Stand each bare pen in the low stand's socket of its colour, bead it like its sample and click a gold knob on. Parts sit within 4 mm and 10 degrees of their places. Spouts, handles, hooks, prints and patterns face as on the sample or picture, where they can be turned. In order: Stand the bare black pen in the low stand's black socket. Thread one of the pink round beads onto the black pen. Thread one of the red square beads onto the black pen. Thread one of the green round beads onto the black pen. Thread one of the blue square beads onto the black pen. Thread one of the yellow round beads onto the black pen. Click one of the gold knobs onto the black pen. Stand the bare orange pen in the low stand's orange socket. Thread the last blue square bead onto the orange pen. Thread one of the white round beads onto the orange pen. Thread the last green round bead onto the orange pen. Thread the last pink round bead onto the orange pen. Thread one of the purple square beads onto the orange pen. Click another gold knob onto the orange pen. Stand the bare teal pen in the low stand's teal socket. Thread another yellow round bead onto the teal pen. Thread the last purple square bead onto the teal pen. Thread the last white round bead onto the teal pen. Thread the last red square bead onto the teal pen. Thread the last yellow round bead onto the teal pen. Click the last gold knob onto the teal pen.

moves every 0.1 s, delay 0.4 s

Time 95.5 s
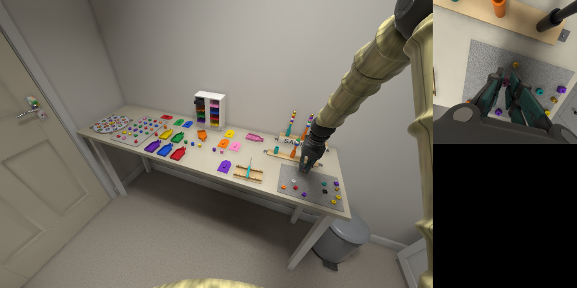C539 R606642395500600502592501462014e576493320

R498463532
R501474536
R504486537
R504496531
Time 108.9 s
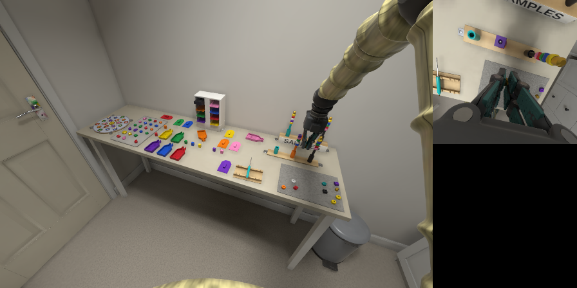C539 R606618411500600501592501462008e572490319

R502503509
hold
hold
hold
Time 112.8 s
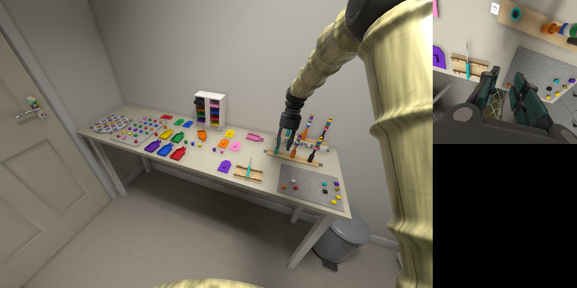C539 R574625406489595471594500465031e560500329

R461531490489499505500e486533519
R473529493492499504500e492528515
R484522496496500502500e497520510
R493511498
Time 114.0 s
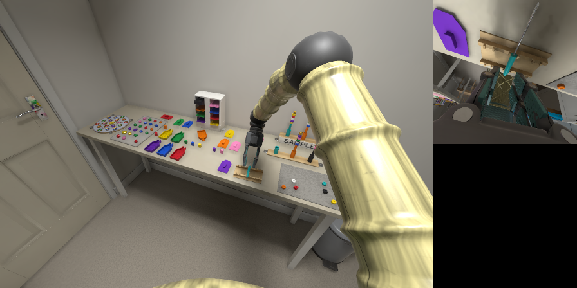C539 R541645398480577440595501469031e551522342

R501500500
hold
hold
R499510500
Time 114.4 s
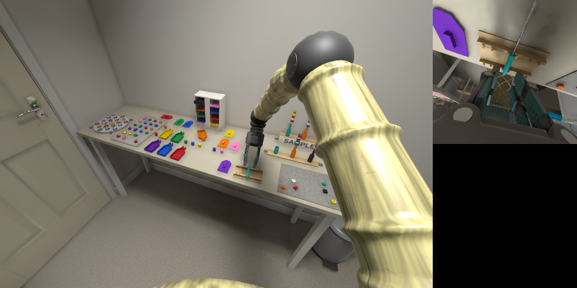C539 R542644398480577440595501469031e551521342

R499519500
R499519500
R500512500
R500505500
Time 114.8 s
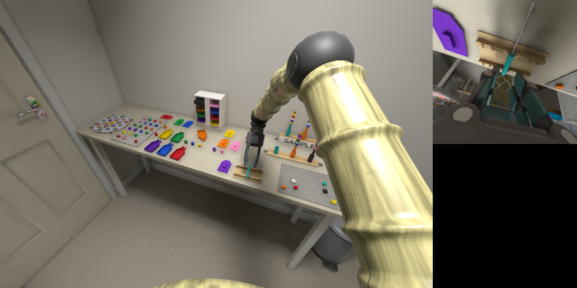C538 R542646398480577440595501469031e551523343

R500501500
hold
R500500500500500500469
hold
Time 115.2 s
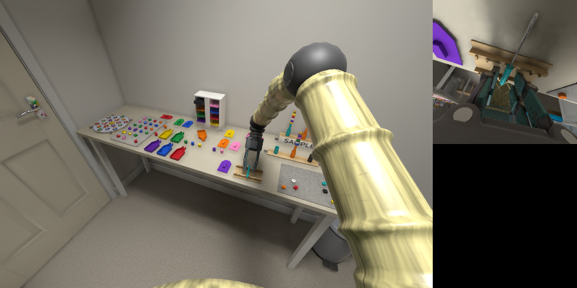C539 R542652398480577440595501469031e552526344

hold
hold
hold
hold
hold
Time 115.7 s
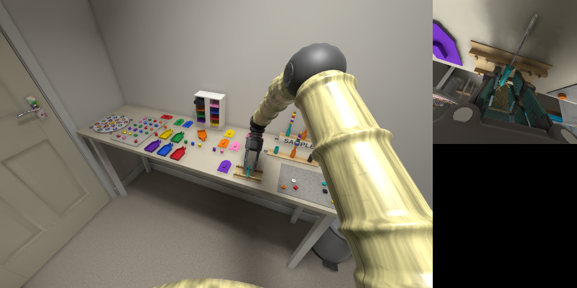C539 R542652398480577440595501469011e552527344

R499500500
R498500500
R498500500
hold
R499500500
hold
R499499500
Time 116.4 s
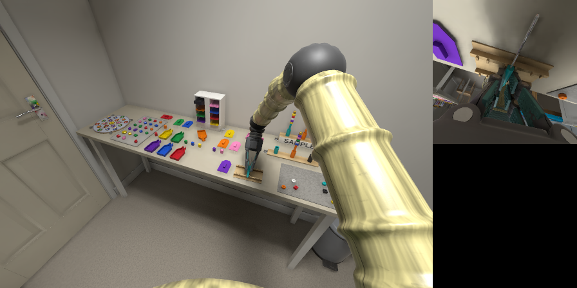C539 R542652398480577440595501469011e551527344

R500491499502499500500
R501481499505499499500
R505473501510498498500
R509472504514497497500
R515477507516497496500
R519485509517496496500
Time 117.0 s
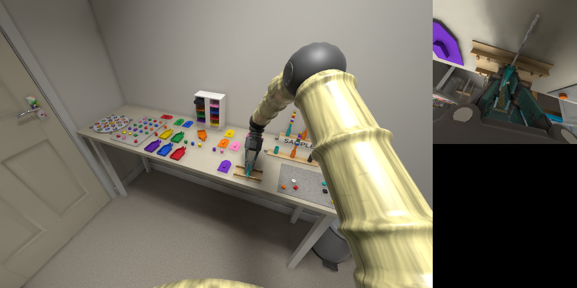C539 R542650398480579441595501469011e551522342

R521490510517496496500
R521492511518496496500
R520492511518497496500
R521493510518497496500
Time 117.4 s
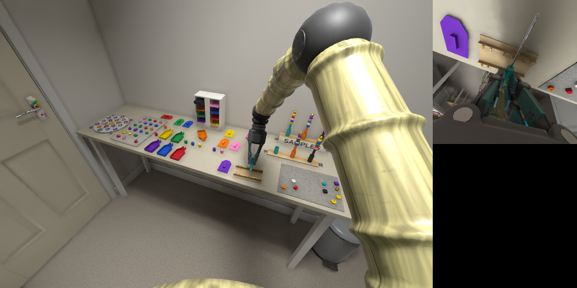C539 R546639400486590459596503474011e550507334

R522493510518496496500
R522492511518497496500
R521492511518498496500
R521493510518498496500
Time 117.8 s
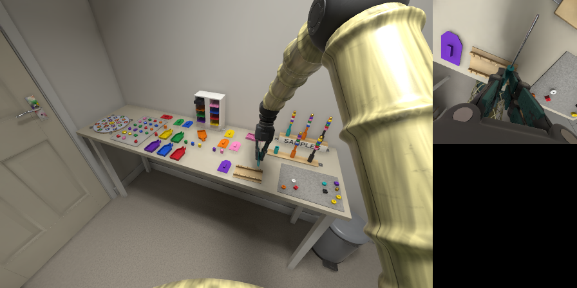C539 R555636405493598483598503480011e551497326

R521492510518498496500
R521493511518498496500
R521493511518500496500
R521494511518501497500
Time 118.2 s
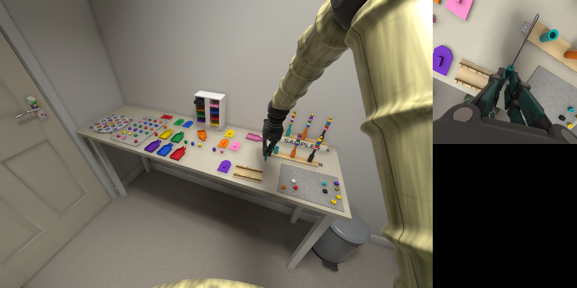C539 R565633410499600510599502485011e554490320

R520494511518502497500
R519495512518502497500
R516498514518502497500
R513501516518502497500
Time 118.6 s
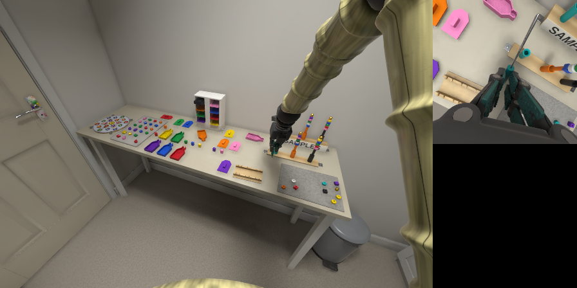C539 R573630414504594533599500486011e558486317

R510504517518501497500
R506505517517500498500
R504506516513500498500e516515512
R502506515508500499500e510513512
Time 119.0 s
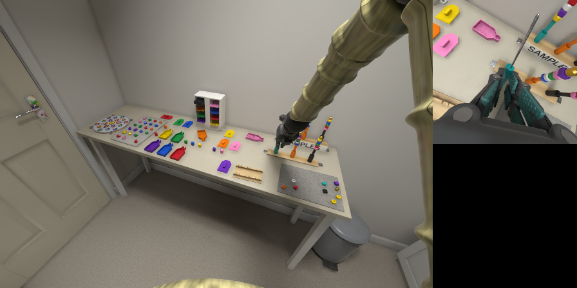C539 R582628420510580559599500483011e566486316

R501504510504500499500e504508508
Re501503503
hold
hold
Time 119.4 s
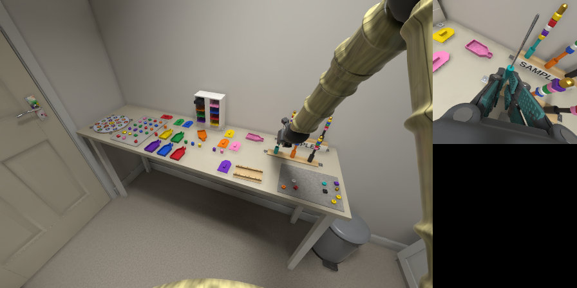C539 R585631428513565575599500483011e571492321

R499506500
R499511500
R500513500
R500512500
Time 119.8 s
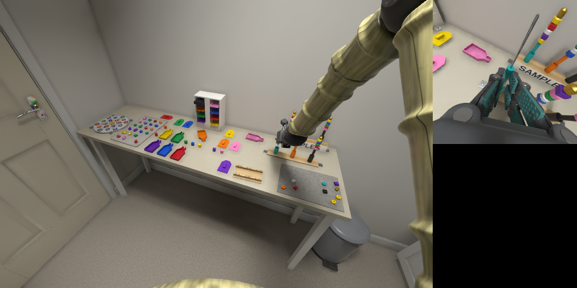C539 R585631429513563576599500483011e571493322

R500513500
R499514500
R499516500
R499517499
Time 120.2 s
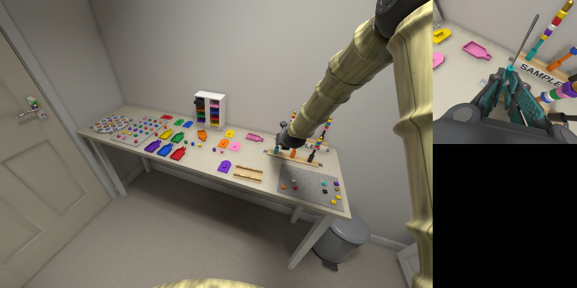C539 R585636429513564576599500483011e572497325

R500513499500500501500
R500508499500500501519
hold
R499501499
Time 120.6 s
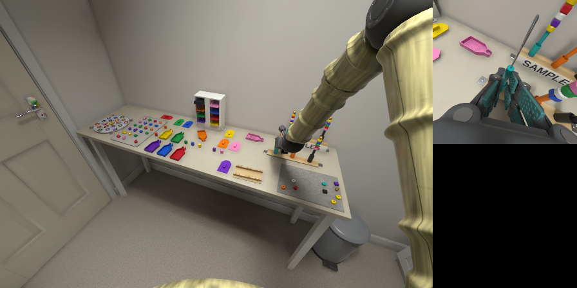C539 R585643430514563576598500483011e573502328

hold
hold
hold
R499493493497498500500
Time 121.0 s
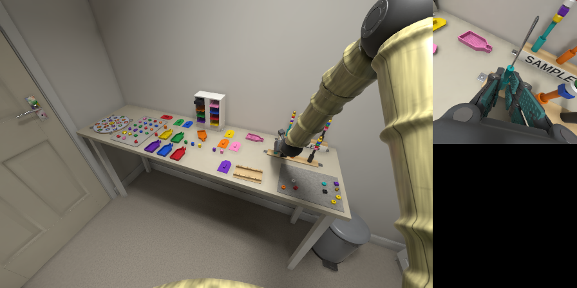C539 R586646429513563576598501483030e574503329

R498486485493496500500
R501480475489495501500
R506480469486495502500
R515487466484499503500
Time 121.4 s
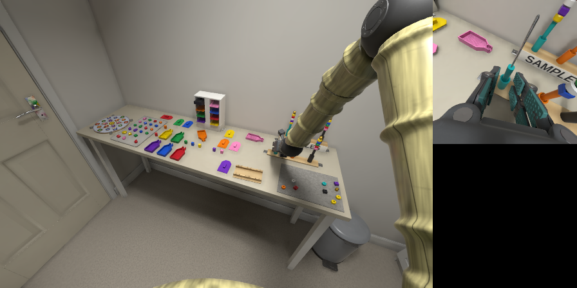C539 R585645428512565575599500484030e574502328

R523495466482502503500
R527501466482504503500
R530502465482506503500
R533503463483508503500
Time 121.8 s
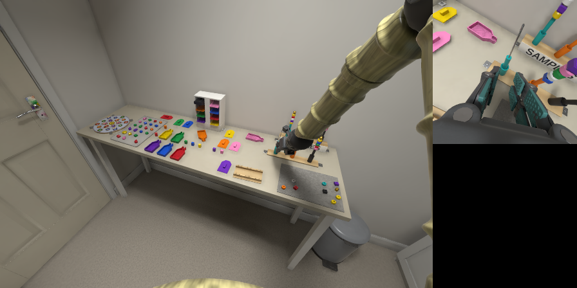C539 R588638416507578562599500489030e579490318

R533503462483509504500
R533503461485511504500
R534503461487512504500
R534504460488514504500
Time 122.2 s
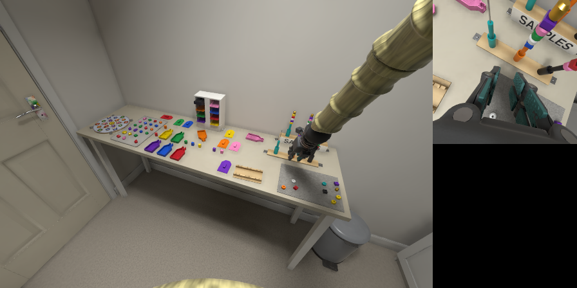C539 R600638401506591540598502481030e582486312

R533504461489515504500
R533505461489515504500
R533507461490515504500
R531514463491513503500
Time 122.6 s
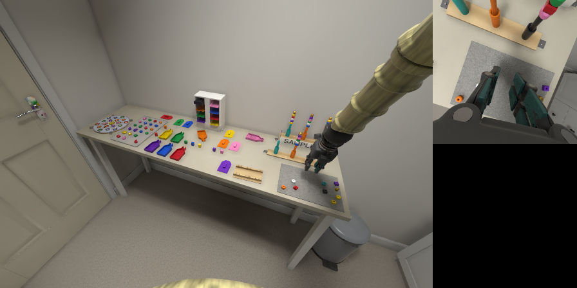C539 R613640386505597523594503467030e586484310

R527520468493510503500
R519521478495507502500
R512516486
R505508493499501499500
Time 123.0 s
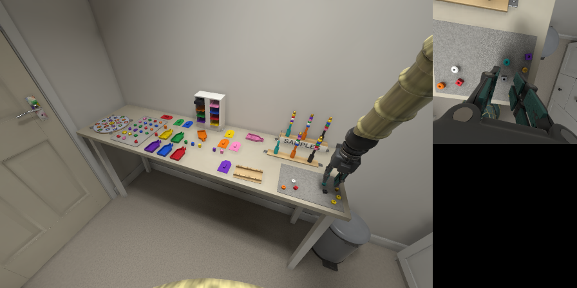C539 R628644367501600506583502445030e593485308

hold
hold
hold
R500509500
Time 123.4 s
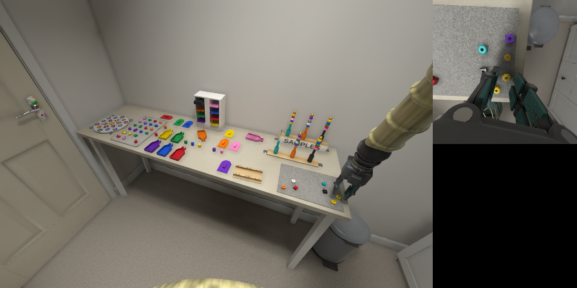C539 R634651360499600501580501440030e598489309

R500517500
R500516500
R500510500
R500504500
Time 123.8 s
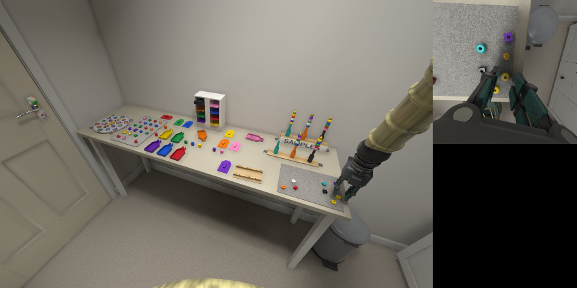C539 R634652360500600501580501440030e598490311

hold
hold
R499500500500500500470
hold
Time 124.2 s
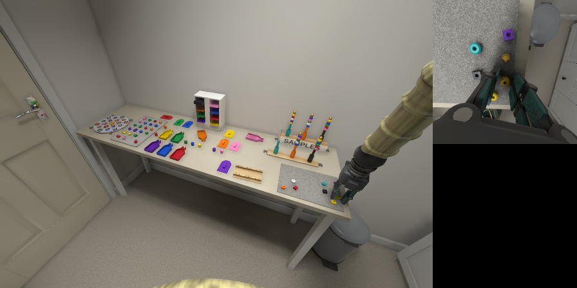C539 R634657360500600501580501440030e600494313

hold
hold
hold
hold
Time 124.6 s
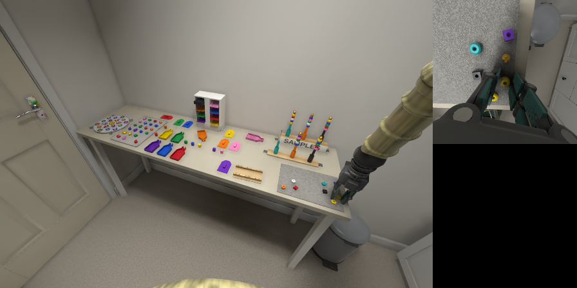C539 R634657360500600501580501440015e600494313

R500488500
R498476502500498500500
R491466511500496500500
R483463521500496500500
R476467532499496500500
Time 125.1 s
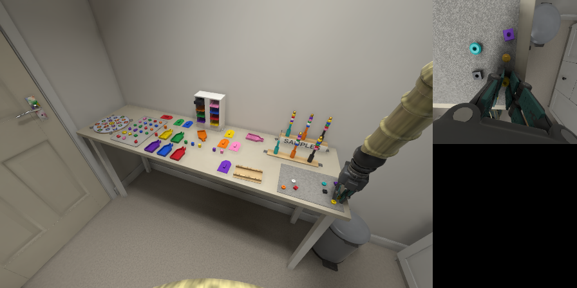C539 R634657360500600501580501440014e599493312

R471472539499496500500
R470476541500496500500
R470477542501495501500
R470477541500495501500
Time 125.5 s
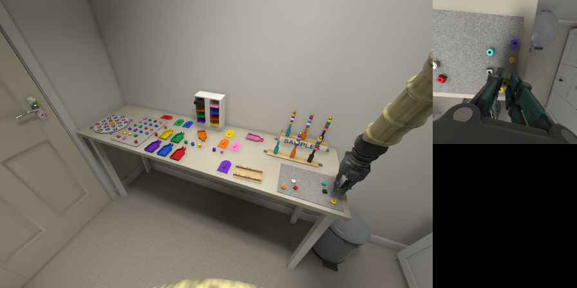C539 R629642367500600501583501444014e590485309

R470477541500496500500
R469476542501496500500
R469476541501495500500
R470476541500495500500
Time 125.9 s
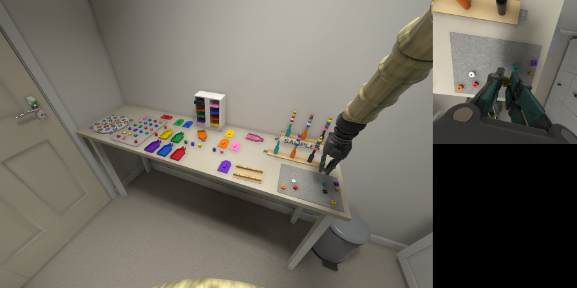C539 R617631384500600501586501450014e579485313

R470477541500496501500
R471477541500496501500
R472478542501496500500
R476484545501497500500
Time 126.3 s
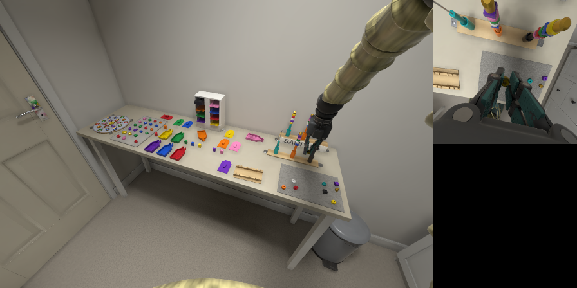C539 R603621403500600501590500456014e569487317

R480492546
R490499538
R499503525
R502501511
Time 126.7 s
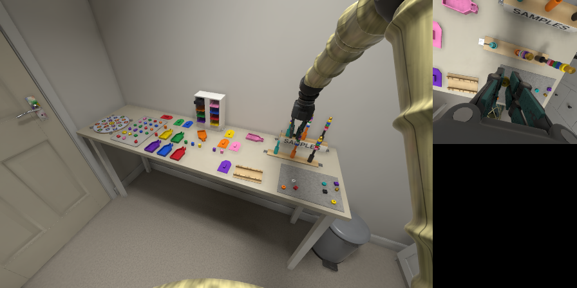C539 R591611421500600501592501461014e563493323

R501500503
R499499501
R499500500
hold
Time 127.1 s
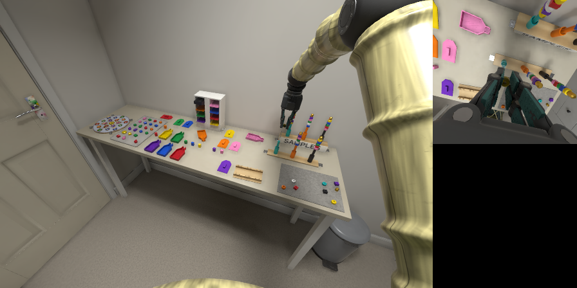C539 R588610434499600500592501462014e563501329

R500502499
R499504498
R498505498
R498505499500499500500
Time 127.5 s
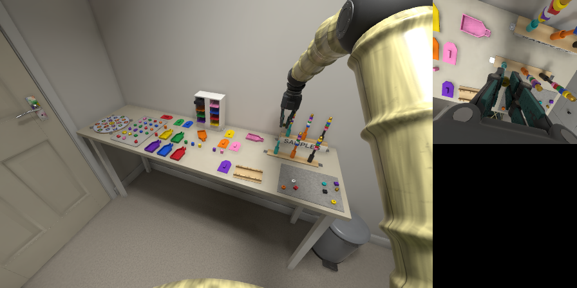C539 R588610435499600501592501462014e563501329

R498505499
R498506498
R498505498
R498505499
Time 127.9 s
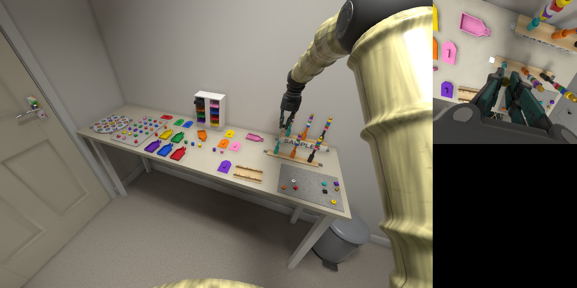C539 R587612435499600501592501462014e563502330

R499505499
R500506500
hold
hold
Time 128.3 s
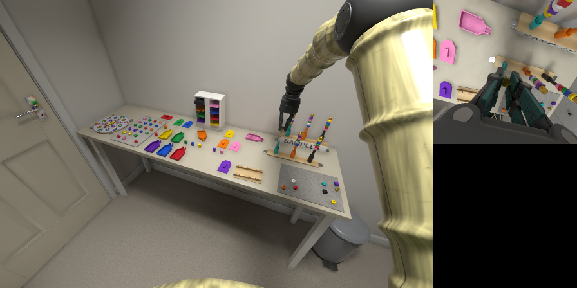C539 R587615434499600501593501462014e562502330

hold
hold
hold
R500508499
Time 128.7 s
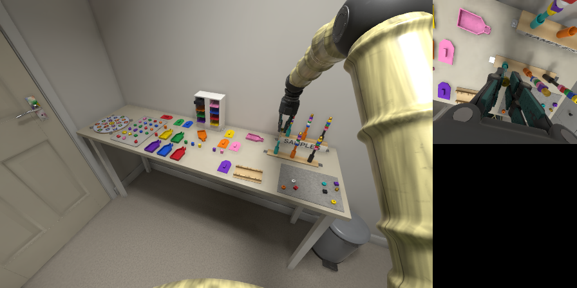C539 R586616435499600501593501462014e563503331

R500517499
R500526500
R500529500
R499528499
R499522500
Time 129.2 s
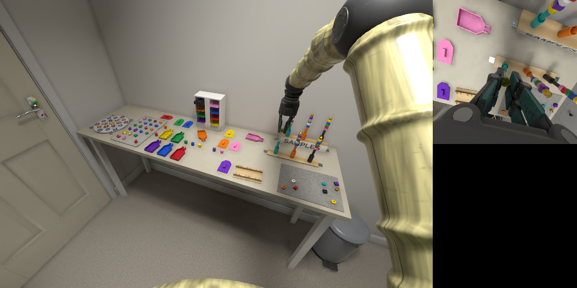C539 R587619434499600501593501462014e563503331

R499514500
R500507500500500500514
R500502500
hold
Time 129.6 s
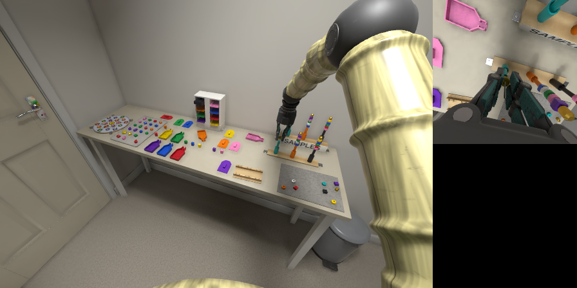C539 R586632434499600501593501462014e564510335

hold
hold
hold
R496498490
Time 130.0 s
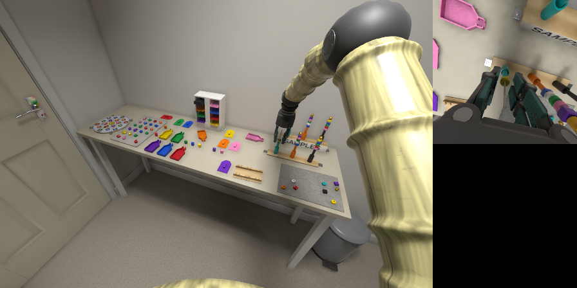C539 R587634434499600501593501462029e564511336

R492497479
R487495466
R486494458
R498494454e494469476
R514495454500499500500
R529497458500497500500
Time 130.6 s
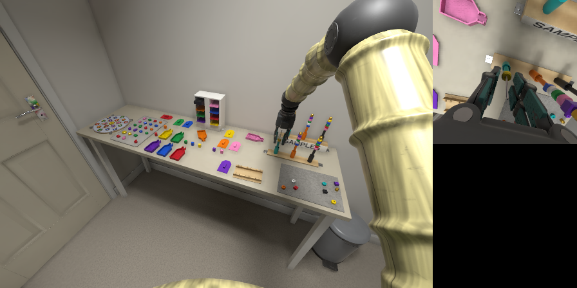C539 R584633428499600501593501462029e561504331

R537498464499497500500
R542499469499497500500
R544500471499496500500
R546501474499495500500
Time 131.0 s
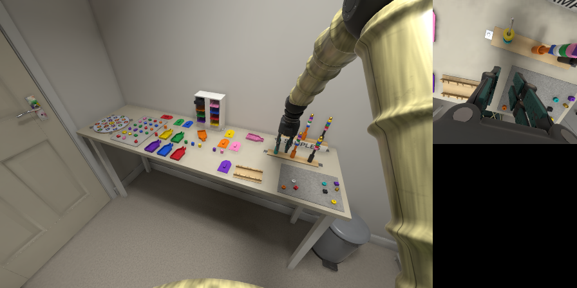C539 R586631409500600502593501463029e564491321

R549503478499494500500
R550506483500493500500
R550508486500493499500
R549513487500493499500
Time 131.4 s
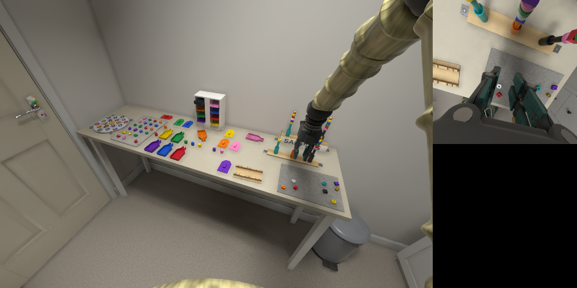C539 R601631397499600502595501468029e574488316

R545520488500493500500
R539528489500495500500
R531532490500497499500
R519528492500498499500
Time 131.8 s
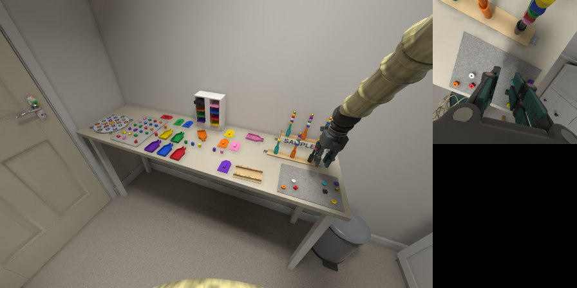C539 R623633389499600501597501477029e591488312

R510519495500499499500
R504509497
hold
hold
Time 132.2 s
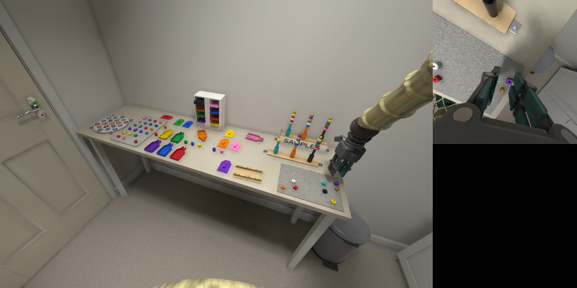C539 R641646383499600501599501486029e608498313

hold
hold
R499509500500498500500
R498518500500496500500
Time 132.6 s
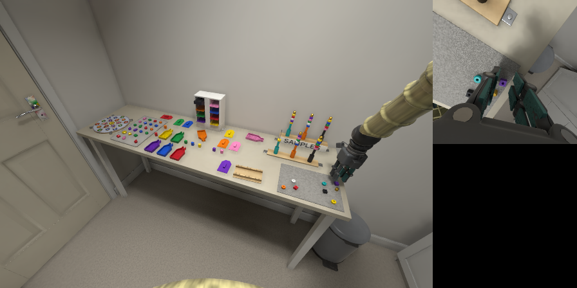C539 R643650382500600501599501486029e609500314

R499517500500497500500
R499510500
R499504499
hold
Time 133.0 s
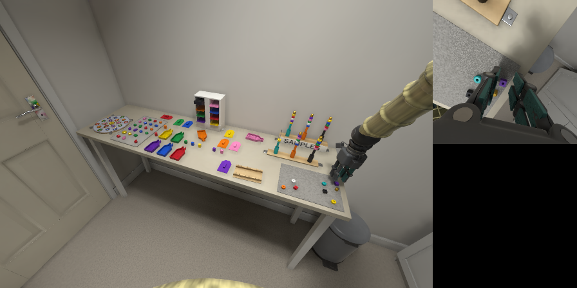C539 R643653382500600501599500488029e610502315

hold
R500500500500500500472
hold
hold
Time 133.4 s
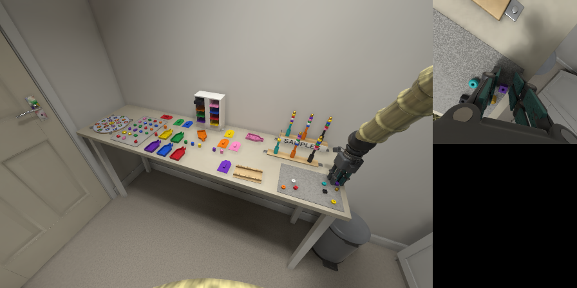C539 R643657382500600501599500490029e611504316

hold
hold
hold
R499489500500501500500
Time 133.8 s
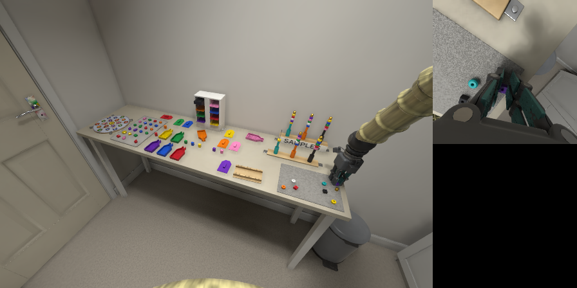C539 R643657382500600501599501490016e611504316

R498478501500502500500
R491467506500503500500
R482463513500504500500
R472467521500505500500
R464474526500505500500
